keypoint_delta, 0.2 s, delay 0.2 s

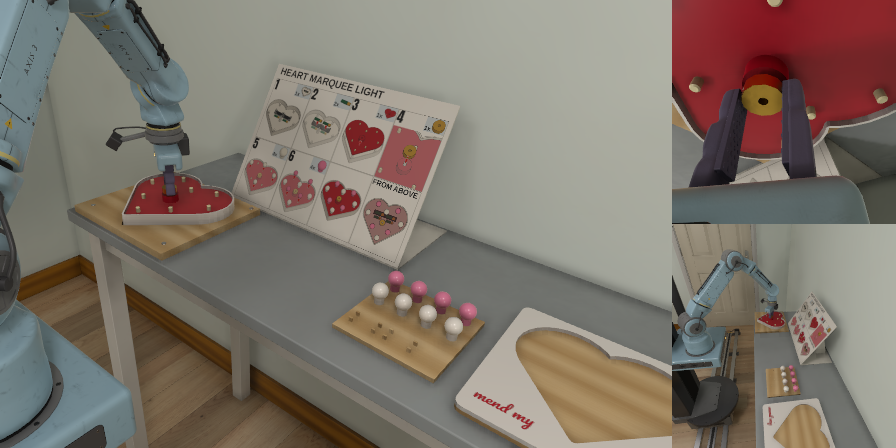R -305 443 973, 0 100 0, -37 0 93, 26. Base. Camera 1303, 3 47 88, 100 -6 0

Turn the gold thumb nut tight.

R512501499476500527530500475 B500500500
